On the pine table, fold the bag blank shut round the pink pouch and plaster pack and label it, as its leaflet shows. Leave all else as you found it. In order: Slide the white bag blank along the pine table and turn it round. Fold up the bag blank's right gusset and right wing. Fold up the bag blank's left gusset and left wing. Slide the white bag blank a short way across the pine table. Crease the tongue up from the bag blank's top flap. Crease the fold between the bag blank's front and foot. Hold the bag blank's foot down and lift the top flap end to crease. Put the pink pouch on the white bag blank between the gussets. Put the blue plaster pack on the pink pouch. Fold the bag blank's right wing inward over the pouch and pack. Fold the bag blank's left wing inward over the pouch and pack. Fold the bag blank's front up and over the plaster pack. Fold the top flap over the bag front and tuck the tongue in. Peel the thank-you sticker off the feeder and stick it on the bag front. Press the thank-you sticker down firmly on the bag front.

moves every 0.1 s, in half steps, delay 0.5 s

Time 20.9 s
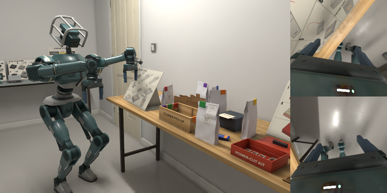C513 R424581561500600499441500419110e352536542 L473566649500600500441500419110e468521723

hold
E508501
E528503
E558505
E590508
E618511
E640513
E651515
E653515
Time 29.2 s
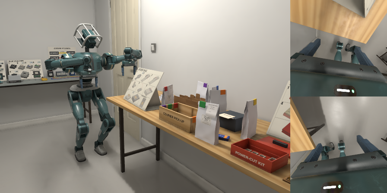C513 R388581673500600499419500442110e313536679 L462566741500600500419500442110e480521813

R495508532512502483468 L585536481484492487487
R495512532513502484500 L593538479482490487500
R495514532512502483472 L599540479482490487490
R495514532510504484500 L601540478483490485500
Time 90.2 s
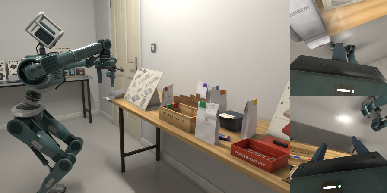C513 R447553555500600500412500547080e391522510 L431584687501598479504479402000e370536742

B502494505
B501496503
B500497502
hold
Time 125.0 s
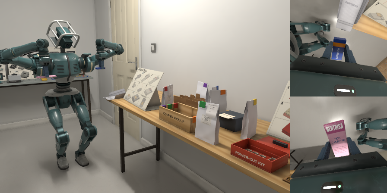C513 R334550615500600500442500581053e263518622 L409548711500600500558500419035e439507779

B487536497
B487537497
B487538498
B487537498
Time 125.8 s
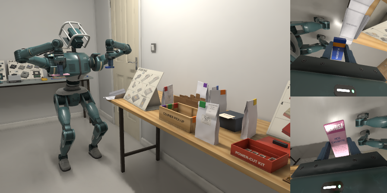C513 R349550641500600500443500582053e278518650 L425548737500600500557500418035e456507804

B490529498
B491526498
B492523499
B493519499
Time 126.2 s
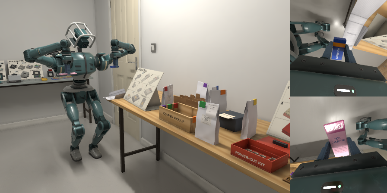C513 R357550655500600500444500583053e286518664 L434548750500600500557500418035e465507817

B495515499
B496510499
B498506499
hold
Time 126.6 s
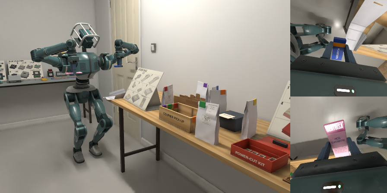C513 R363550665500600500444500583053e292518675 L441548760500600500556500417035e472507826

hold
hold
hold
R502502503
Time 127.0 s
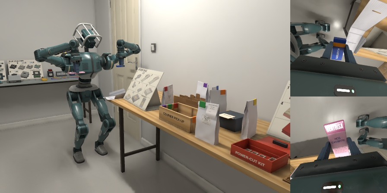C513 R366550670500600500444500583053e295518680 L444548764500600500556500417035e475507830

R516508511
R533516523
R552526535
R567534544
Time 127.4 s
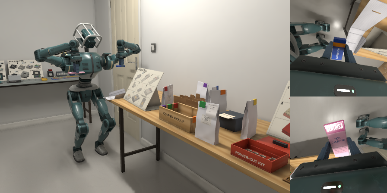C513 R366550670500600500445500583053e295518680 L444548764500600500556500417035e475507830

R573538549
R576540553
R577542554e576498500
R579540553
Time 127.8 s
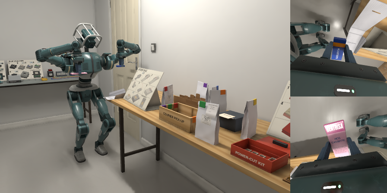C513 R374555676500600500444500583053e300518678 L444548764500600500556500417035e475507830

R578538551
R579540553
R578540551502502499500
R577540554
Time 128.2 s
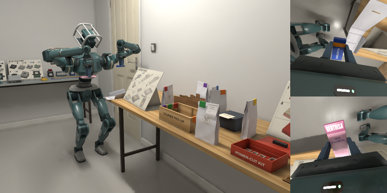C513 R389563685499600499444500583053e316518677 L444548764500600500556500417035e475507830

R577540554
R578538551
R578540551
R576540553
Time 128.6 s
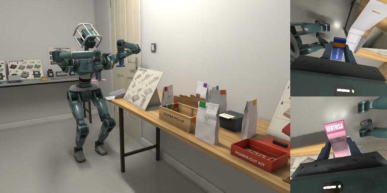C513 R406571697499600500445500583053e334520679 L444548764500600500556500417035e475507830

R577540554
R578538551
R573538549
R563534542
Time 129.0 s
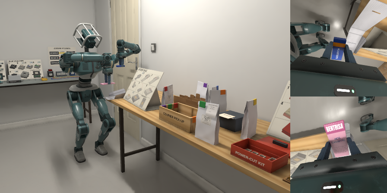C513 R424580708499600500445500584053e352525686 L444548764500600500556500417035e475507830

R548524533
R533516523
R517508509
hold
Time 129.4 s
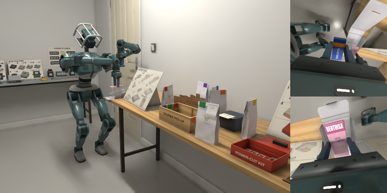C513 R442590721499600500445500584053e369530698 L444548764500600500556500417035e475507830

hold
hold
hold
R498516497
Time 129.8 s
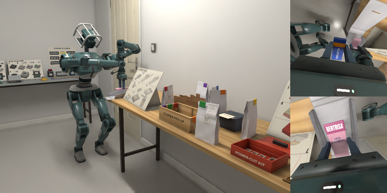C513 R448593725500600500445500584053e376533706 L444548764500600500556500417035e475507830

R496532495500502500500
R495548494
R495556496
R497552500
R500542500
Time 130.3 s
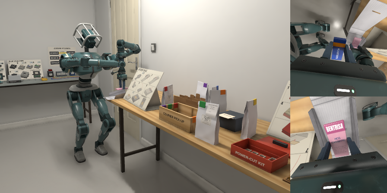C513 R448594724500600500445500584053e376534706 L444548764500600500556500417035e475507830

R500532500
R500524500500500500517
R500514500
hold
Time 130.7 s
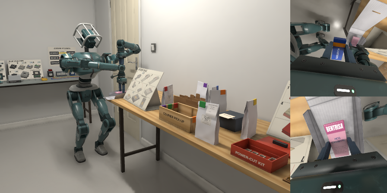C513 R447604723500600500446500584053e375540705 L444548764500600500556500417035e475507830

hold
hold
hold
R500480500
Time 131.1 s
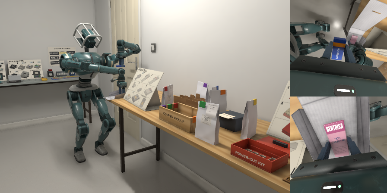C513 R447611723500600500446500584061e376543706 L444548764500600500556500417035e475507830

R499458498
R499436498
R494426499499498498500
R486434498494480492500
R475450497486458485500
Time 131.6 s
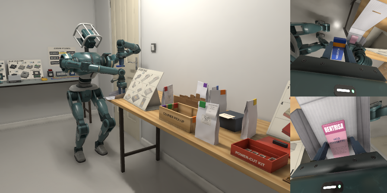C513 R447610723500600500446500584070e375542706 L444548764500600500556500417035e475507830

R466462496481446479500e452454454
R464470495480442477500 L500502497
R459478496483442478500 L503514488
R458484497486442475500 L507532477
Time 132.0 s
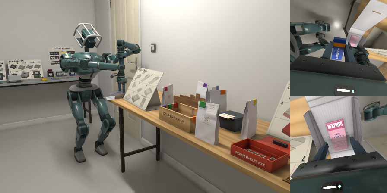C513 R446596723501600499444502583070e373533702 L444548764500600500556500417035e475507830

R456490496489442473500 L512550463
R454496495492442473500 L515562451
R452502497496442472500 L516570445500502500500
R455504497501444472500 L516574442e506514452
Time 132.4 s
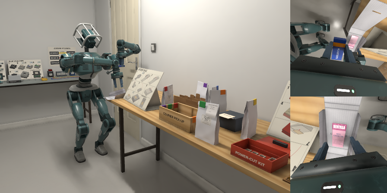C513 R438588722522597489416525547070e361525692 L444549763500600500556500417035e476507829

R455510497504444472500 L518576441e504514449
R456516496506442472500 L518574441
R459518496509446475500 L518574441497502500500
R465516497508452478500 L518572441
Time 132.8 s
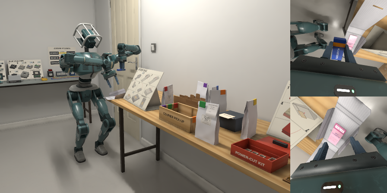C513 R429587722543590495410543511070e342527681 L446560755500600501556501417035e478511821

R473510498505464481500 L517568447
R482508496505476486500 L515562453
R492504499502486493500 L510544464
L507528477
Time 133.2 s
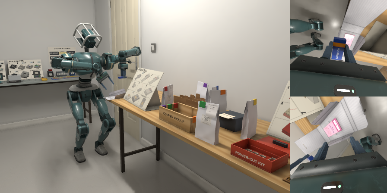C513 R419589721558579520425561476070e320536675 L450577742500600501555501416035e478515809

R500500500 L503514488
hold
hold
hold
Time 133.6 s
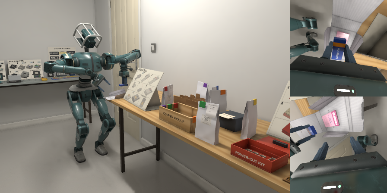C513 R414591720560571537440571463070e311542675 L453591731500600501554501416035e478521799

hold
L501522502500502500500
L501544502e501512494
L500556500
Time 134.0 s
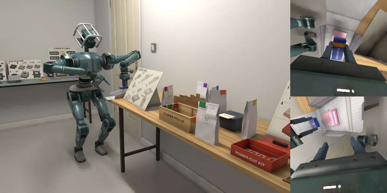C513 R414591720560571538441571462070e311542675 L454594728500600500554500416035e477522798

L499558498
L500548500
L501534502500500500515
L500518500
hold
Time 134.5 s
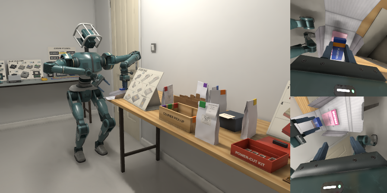C513 R414591720560571538440571462070e311542675 L454600729500600500553500416035e477525797

hold
hold
hold
R506504511500500500486 L502496503493500508513
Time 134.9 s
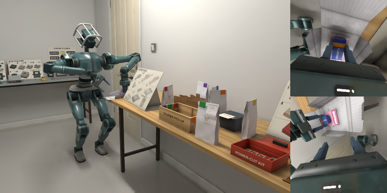C513 R414591720560571538441571462070e311542675 L454609729500600500553500415039e478529795

R510508520500500500472e523492500 L505494504488500517525
R512510526e526496500 L508494504486500524500
R513508523500498500472e527502502 L508496504486500524511
R513510523 L510500507482500529500
R513510523500500500476 L515502509477500536504
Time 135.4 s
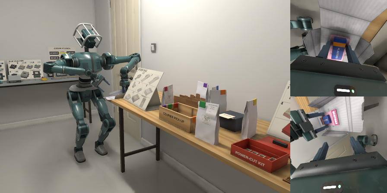C513 R414592721560570538441571462066e312542675 L454609729498600498553500415059e478529797

R513508523 L517504512475500537500
R512508521500500500479 L519502511477500536500
R514510522 L515504509482500529500
R517510522 L509510505487500520500
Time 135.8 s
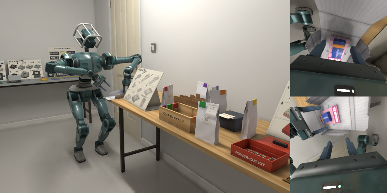C513 R417594726559571538441571462030e317542675 L456608730478597487553500415079e481533808

R522508526 L504516502
R529510531 L501520502
R530510530 L501518502
R527508522
